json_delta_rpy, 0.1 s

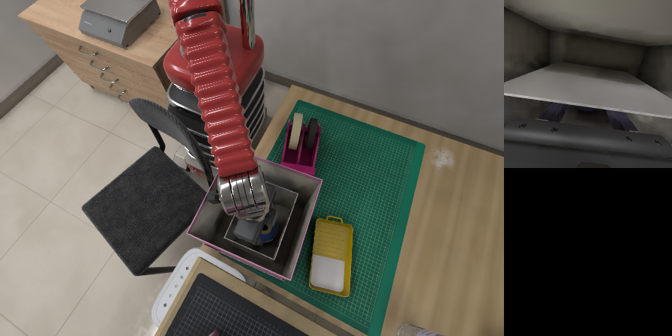R 523 500 800, -1 14 -99, -100 -7 0, 76. Camera 631 545 1453, -35 -22 -91, -45 89 -4

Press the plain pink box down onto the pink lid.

{"arm": {"grip": 0.74}}
